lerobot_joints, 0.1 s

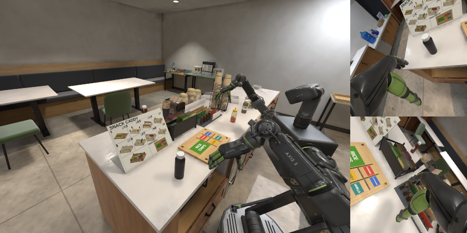R joints 42 90 6 104 93 -100 15, 355 -468 492, 0 0 -100, 100 0 0, 96, tips 15 -12 123, 21 106 124, 4 106 125, -13 107 122, -28 104 102. L joints 113 70 -77 120 86 -92 48, 419 288 453, 0 1 -100, -100 1 0, 96, tips 15 12 123, 21 -106 124, 4 -106 125, -13 -107 122, -28 -104 102. Torso joints 403. Base. Camera 554 786 888, 15 -89 -43, -98 -19 4
{"right_j1.pos": 41.5, "right_j2.pos": 90.0, "right_j3.pos": 5.6, "right_j4.pos": 104.4, "right_j5.pos": 92.7, "right_j6.pos": -99.8, "right_j7.pos": 14.7, "right_grip.pos": 100, "right_thumb_x.pos": 14.9, "right_thumb_y.pos": -11.9, "right_thumb_z.pos": 123.1, "right_index_x.pos": 21.1, "right_index_y.pos": 105.6, "right_index_z.pos": 124.2, "right_middle_x.pos": 3.9, "right_middle_y.pos": 106.2, "right_middle_z.pos": 125.3, "right_ring_x.pos": -12.6, "right_ring_y.pos": 106.7, "right_ring_z.pos": 121.6, "right_little_x.pos": -28.2, "right_little_y.pos": 104.3, "right_little_z.pos": 102.2, "left_j1.pos": 113.1, "left_j2.pos": 70.0, "left_j3.pos": -76.8, "left_j4.pos": 119.8, "left_j5.pos": 85.8, "left_j6.pos": -92.5, "left_j7.pos": 48.4, "left_grip.pos": 100, "left_thumb_x.pos": 15.0, "left_thumb_y.pos": 12.0, "left_thumb_z.pos": 123.1, "left_index_x.pos": 21.1, "left_index_y.pos": -105.6, "left_index_z.pos": 124.2, "left_middle_x.pos": 4.0, "left_middle_y.pos": -106.2, "left_middle_z.pos": 125.3, "left_ring_x.pos": -12.6, "left_ring_y.pos": -106.9, "left_ring_z.pos": 121.5, "left_little_x.pos": -28.1, "left_little_y.pos": -104.4, "left_little_z.pos": 102.2, "t1.pos": 403.5, "forward.pos": 0.0, "left.pos": 0.0, "turn_left.pos": 0.0}

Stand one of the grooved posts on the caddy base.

{"right_j1.pos": 41.5, "right_j2.pos": 90.0, "right_j3.pos": 5.6, "right_j4.pos": 104.4, "right_j5.pos": 92.7, "right_j6.pos": -99.8, "right_j7.pos": 14.7, "right_grip.pos": 96, "right_thumb_x.pos": 14.9, "right_thumb_y.pos": -11.9, "right_thumb_z.pos": 123.1, "right_index_x.pos": 18.1, "right_index_y.pos": 105.6, "right_index_z.pos": 124.3, "right_middle_x.pos": 3.9, "right_middle_y.pos": 73.2, "right_middle_z.pos": 119.3, "right_ring_x.pos": -12.6, "right_ring_y.pos": 86.7, "right_ring_z.pos": 122.6, "right_little_x.pos": -27.1, "right_little_y.pos": 96.3, "right_little_z.pos": 106.2, "left_j1.pos": 113.1, "left_j2.pos": 70.0, "left_j3.pos": -76.8, "left_j4.pos": 119.8, "left_j5.pos": 85.8, "left_j6.pos": -92.5, "left_j7.pos": 48.4, "left_grip.pos": 100, "left_thumb_x.pos": 15.0, "left_thumb_y.pos": 11.9, "left_thumb_z.pos": 123.1, "left_index_x.pos": 21.1, "left_index_y.pos": -105.6, "left_index_z.pos": 124.2, "left_middle_x.pos": 4.0, "left_middle_y.pos": -106.2, "left_middle_z.pos": 125.3, "left_ring_x.pos": -12.6, "left_ring_y.pos": -106.9, "left_ring_z.pos": 121.5, "left_little_x.pos": -28.2, "left_little_y.pos": -104.3, "left_little_z.pos": 102.2, "t1.pos": 403.5, "forward.pos": -0.1, "left.pos": -0.1, "turn_left.pos": 0.0}
